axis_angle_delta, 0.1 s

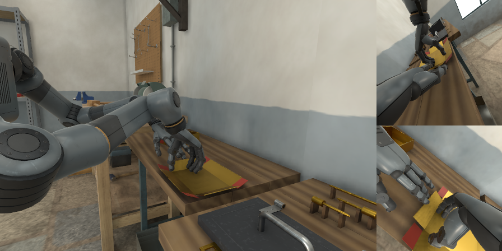R 600 11 22, -18 3 -98, 94 28 -17, 50, tips 17 13 124, 27 80 124, 6 78 124, -16 81 121. L 567 163 4, 4 -6 -100, -51 86 -7, 42, tips 71 -87 86, 34 -146 92, 6 -145 110, -22 -148 93. Base. Camera 461 -600 272, 25 95 -18, 97 -25 1

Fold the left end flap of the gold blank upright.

right position: -0.4 0.1 -1.2; rotation: 0.57 0.82 0.00 3.5; gripper: 5.7; thumb: 0.0 0.0 0.0; index: 0.1 0.5 0.1; middle: 0.0 1.0 0.3; ring: 0.0 0.1 0.0
left position: 0.6 -1.9 0.8; rotation: -0.86 -0.50 -0.12 4.3; gripper: 4.9; thumb: 0.0 0.0 0.0; index: 0.0 0.0 0.0; middle: 0.0 -1.5 -1.8; ring: 0.0 0.0 0.0
